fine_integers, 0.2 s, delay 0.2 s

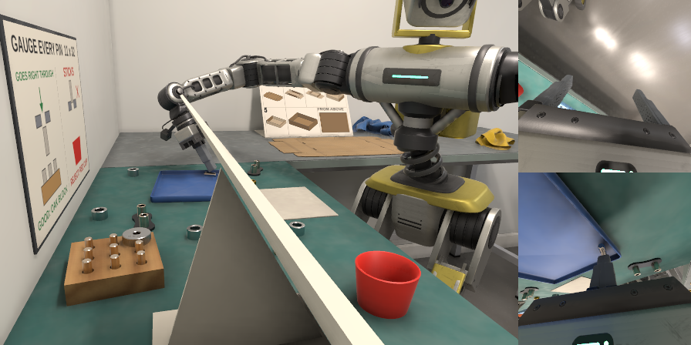R 284 -436 833, -27 42 -87, -84 -54 0, 0. L 303 463 960, 0 0 -100, 0 100 0, 110. Base. Camera 882 324 1096, -69 -67 -28, -70 71 3
28392,-43561,83284,-24765,13485,6666,0,30293,46281,96000,-11,31413,-12,11000,0,0,0

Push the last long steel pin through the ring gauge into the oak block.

28934,-43213,82799,-24758,13482,6661,0,30301,46277,95993,-10,31413,-13,11000,6,-4,0
